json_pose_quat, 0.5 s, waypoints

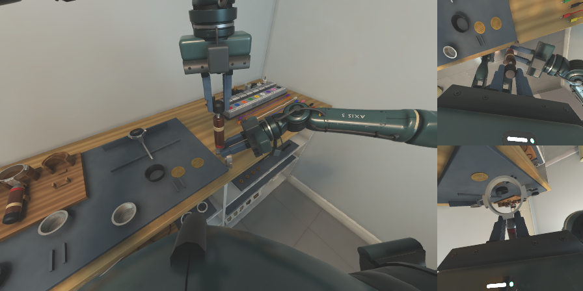R 402 -69 152, -1 90 -43, -100 -1 0, 20. L 396 -52 299, 0 -5 -100, -1 -100 5, 25. Base. Camera 111 -12 456, 71 -10 -70, -14 -99 0
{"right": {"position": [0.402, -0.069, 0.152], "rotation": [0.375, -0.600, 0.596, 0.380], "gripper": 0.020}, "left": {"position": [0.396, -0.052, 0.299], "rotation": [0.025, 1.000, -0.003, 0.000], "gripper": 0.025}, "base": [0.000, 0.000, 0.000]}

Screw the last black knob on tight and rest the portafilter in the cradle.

{"right": {"position": [0.401, -0.069, 0.153], "gripper": 0.000}, "left": {"position": [0.399, -0.051, 0.290], "rotation": [0.024, 1.000, -0.003, 0.006], "gripper": 0.000}}
